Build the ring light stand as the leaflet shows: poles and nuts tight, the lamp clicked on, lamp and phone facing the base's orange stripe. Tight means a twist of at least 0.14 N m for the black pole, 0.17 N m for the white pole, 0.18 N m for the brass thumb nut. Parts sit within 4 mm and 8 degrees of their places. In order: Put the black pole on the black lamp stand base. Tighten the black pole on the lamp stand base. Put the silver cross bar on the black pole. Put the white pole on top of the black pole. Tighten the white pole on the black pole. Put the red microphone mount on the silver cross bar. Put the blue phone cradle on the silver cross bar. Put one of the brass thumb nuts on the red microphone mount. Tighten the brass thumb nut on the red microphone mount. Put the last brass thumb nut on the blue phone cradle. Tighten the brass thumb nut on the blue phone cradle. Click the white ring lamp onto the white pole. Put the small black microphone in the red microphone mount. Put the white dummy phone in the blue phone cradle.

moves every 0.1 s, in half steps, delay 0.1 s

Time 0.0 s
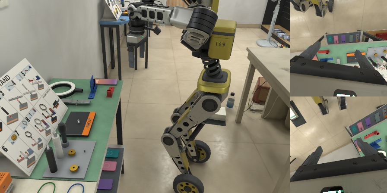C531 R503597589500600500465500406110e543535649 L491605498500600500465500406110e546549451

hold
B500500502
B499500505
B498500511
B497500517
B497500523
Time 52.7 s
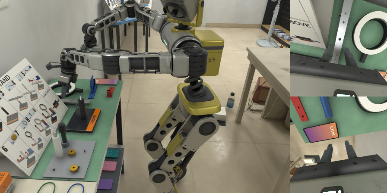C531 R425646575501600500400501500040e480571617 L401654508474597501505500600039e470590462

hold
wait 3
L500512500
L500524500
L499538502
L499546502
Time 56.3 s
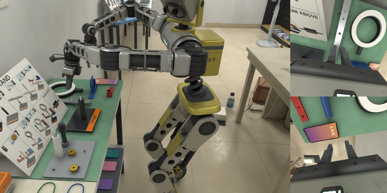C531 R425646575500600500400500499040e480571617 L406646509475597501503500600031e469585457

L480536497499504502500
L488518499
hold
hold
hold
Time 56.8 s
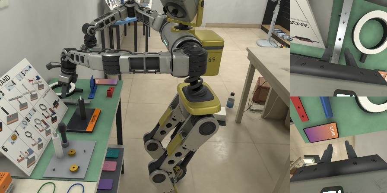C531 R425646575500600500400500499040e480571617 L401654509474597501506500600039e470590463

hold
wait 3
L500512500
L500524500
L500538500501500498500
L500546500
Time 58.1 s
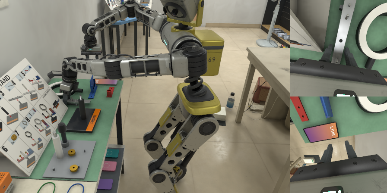C531 R425646575500600500400500499040e480571617 L401665509475597502506500600039e471597466

hold
L500500500500500500461
hold
hold
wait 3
L500488500
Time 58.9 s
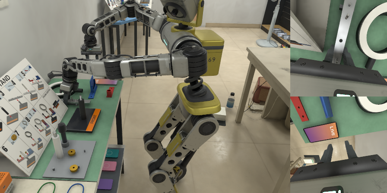C531 R425646575500600500400500499040e480571617 L401665509474597502506500600027e471597466

L500474500
L504454501
L513438502500498500500e491458471
L528424506e491444461
L546418509500496500500e493442452
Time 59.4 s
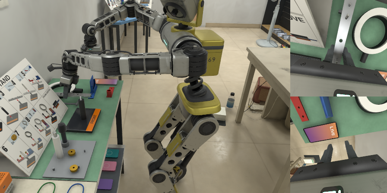C531 R425646575500600500400500499040e480571617 L403654509474597501505500600027e470591462

L556416511501494498500e498444459
L563416512501494498500e500444466
L565414513501494498500
L563414509501490498500
L558422495501478496500
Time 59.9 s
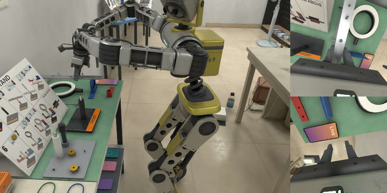C531 R425646575500600500400500499040e480571617 L419631512474597501500499600027e470576451

L547432480502464494500
L531452458502444494500
L517474440500426493500e508478476
L503500432500416493500e505488479
L491520431500414497500e503502480
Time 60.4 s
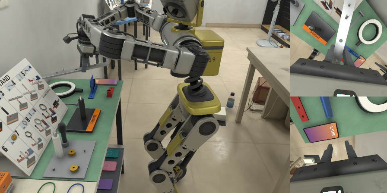C531 R425646575500600500400500499040e480571617 L428618502482598491451499587027e472566444

L485530432497414500500e499512484
L483530433494416501500e500510490
L486526438493422502500
L487522446493432502500
L490516460495450504500
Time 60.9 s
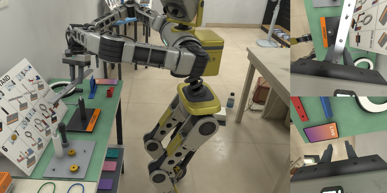C531 R425646575500600500400500499040e480571617 L424626484494597477404501528027e472568440

L493510475496468502500
L498504489497484500500
hold
hold
L500498500
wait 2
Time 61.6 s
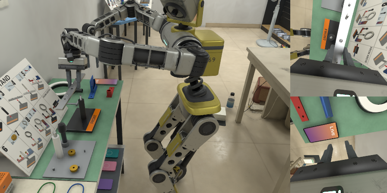C531 R425646575500600500400500499040e480571617 L423628480498597474400500507027e472570440

L511504498
L524510498
L532514496
L535516496500500500500
L527516497
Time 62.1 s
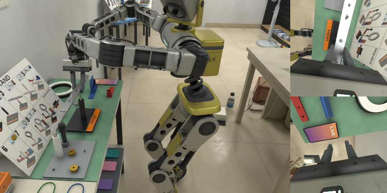C531 R425646575500600500400500499040e480571617 L429630479498597474400500507027e473571436

L513512499
L504506501
hold
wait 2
L500502500
L500506500e501498498
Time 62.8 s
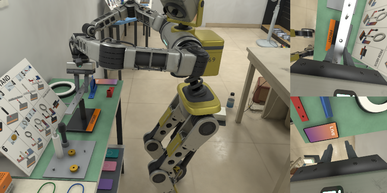C531 R425646575500600500400500499040e480571617 L431633479498597475400500507027e473572434

L500510500e501500498
L502508501
L502508501
L500508500
L500510500
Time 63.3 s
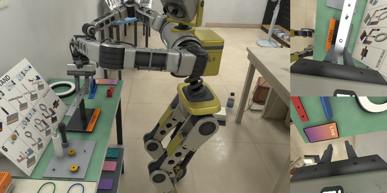C531 R425646575500600500400500499040e480571617 L432635479498597475400500507027e473572434

L500510500
L500510500
L500510500
L500510500
L500508500
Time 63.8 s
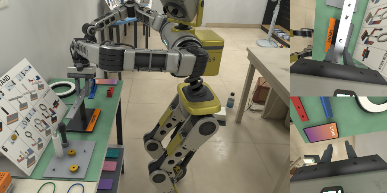C531 R425646575500600500400500499040e480571617 L431638479498597475400500507027e473574434

L500508500
L500508500
hold
L500500500
hold
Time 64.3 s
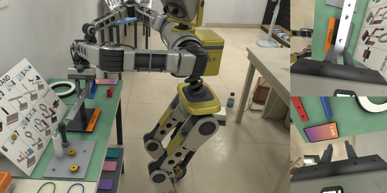C531 R425646575500600500400500499040e480571617 L431639479498597474400500507027e473575434

hold
hold
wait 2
L500500500500500500512
hold
hold
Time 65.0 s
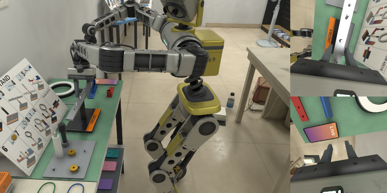C531 R425646575500600500400500499040e480571617 L431639479498597474400500507038e473575434

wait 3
L500490500
L501478498
L499462492502492501500
L499452482504478505500
L496450462506458509500
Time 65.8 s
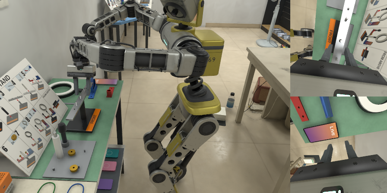C531 R425646575500600500400500499040e480571617 L431635478498597475400499505039e473573433

L493456445508440513511
L493468432509428514500e526486445
L492480422508420516500e530488443
L490492413509414514500e530498443
L488500412512410514500e533504442
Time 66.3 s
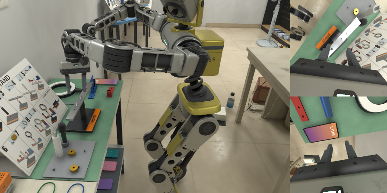C531 R425646575500600500400500499040e480571617 L430624462499598481415489449050e479568420

L487508413511412513500
L487512416507416510500
L485516419508416509500
L484518421510418507500
L484522421508418506500e518514476
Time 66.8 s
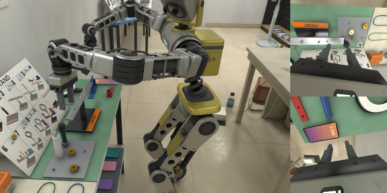C531 R425646575500600500400500499040e480571617 L426626439500599490482490402050e487571407

L484522424509418504500e517508480
L486520428508424503500
L486516435506432502500
L490512453504450501500
L493506472503472502500
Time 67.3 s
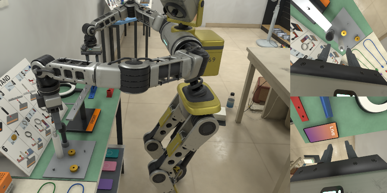C531 R425646575500600500400500499040e480571617 L422632419501600498553498415050e491575402

L497502488502488501500
hold
hold
hold
hold
L500500500
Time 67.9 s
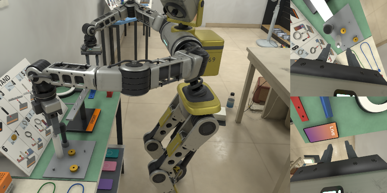C531 R425646575500600500400500499040e480571617 L421633415501600500564500423050e492576401

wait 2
L500512500
L500528500
L500548500
L500560500499500502500
L500562500
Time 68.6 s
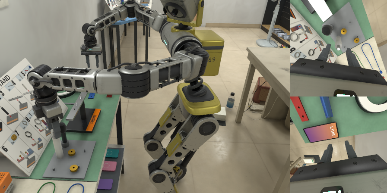C531 R425646575500600500400500499040e480571617 L421639415501600500564500423050e491579401

L500556500e499518502
L499542502e494508505
L499526502e499510502
L500512500e500508500
L500506497
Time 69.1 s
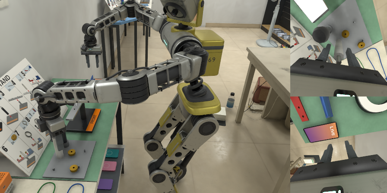C531 R425646575500600500400500499040e480571617 L421652415500600500564500423050e491584401

hold
hold
L500498503500500500460
L502498501500500500460
L500500500500500500460
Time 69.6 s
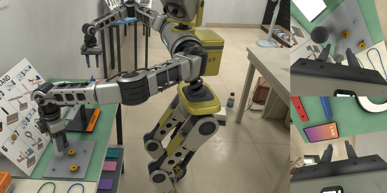C531 R425646575500600500400500499040e480571617 L421652415500600500564500423050e491584401

L498500499500500500476
hold
hold
hold
hold
L500488500
